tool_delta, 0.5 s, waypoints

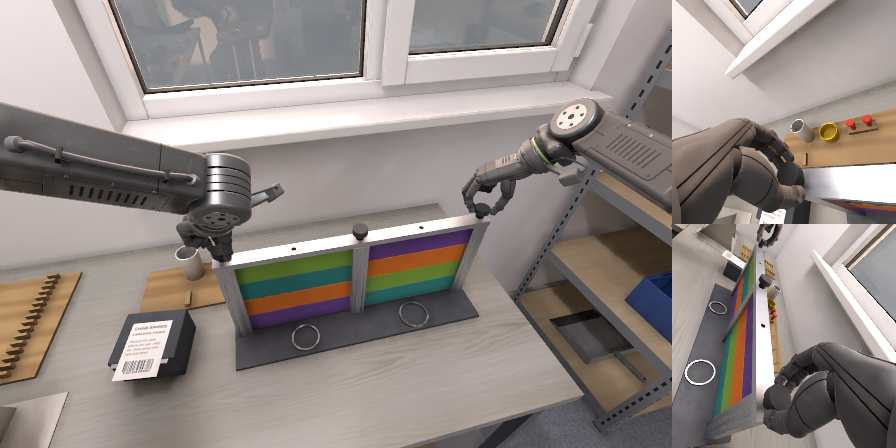R 288 401 500, 0 100 0, -94 0 34, 26, tips 12 20 105, 20 58 105, 5 58 105, -9 34 55, -18 33 50. L -198 400 386, -1 100 0, 74 1 -68, 26, tips 13 -20 105, 20 -58 105, 5 -58 105, -8 -34 55, -18 -33 50. Base. Head -1 41. Camera 665, 0 66 75, 100 0 0

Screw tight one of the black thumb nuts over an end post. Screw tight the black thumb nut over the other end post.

R501499500500500606482t502517495i499491498m500491496r500500497l501500498 L499499500500500607481t501481494i499507498m500508497r500500497l501500498 B500500500
